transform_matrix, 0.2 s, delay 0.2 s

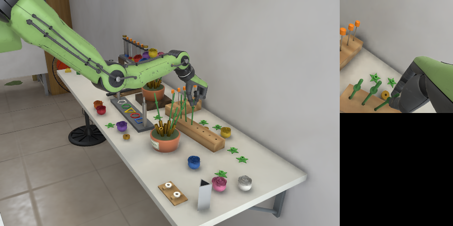R 683 -259 982, -4 0 -100, 97 -25 -4, 0, tips 15 37 124, 17 52 125, 6 43 69, -10 40 61. Base. Camera -199 -951 1492, 65 61 -45, 69 -72 2
matrix: 0.253 0.967 -0.041 0.683 0.968 -0.253 0.003 -0.259 -0.007 -0.040 -0.999 0.982; gripper: 0.000; thumb: 0.015 0.037 0.124; index: 0.017 0.052 0.125; middle: 0.006 0.043 0.069; ring: -0.010 0.040 0.061
base: 0.000 0.000 0.000

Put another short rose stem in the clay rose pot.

matrix: 0.257 0.966 -0.041 0.683 0.966 -0.257 0.004 -0.259 -0.007 -0.041 -0.999 1.001; thumb: 0.016 0.047 0.121; index: 0.018 0.042 0.121; middle: 0.006 0.043 0.065; ring: -0.010 0.041 0.058
